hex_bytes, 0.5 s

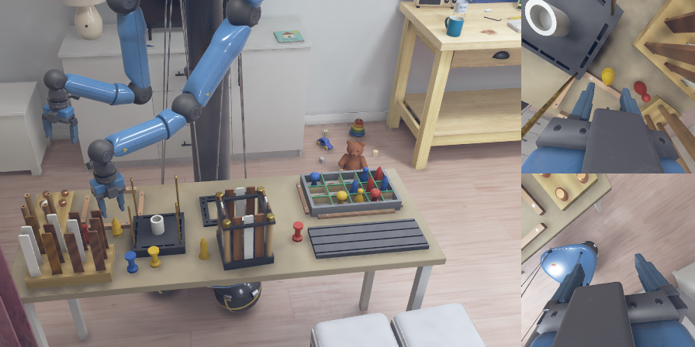R -711 1065 1664, -9 99 -6, -96 -7 28, 94. L -457 1117 1317, 1 100 0, -83 1 -56, 48. Base. Camera 1226, 1 59 81, 100 -1 0

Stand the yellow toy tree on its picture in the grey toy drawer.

8008008008008008000007FE8028588008008007C7800800800
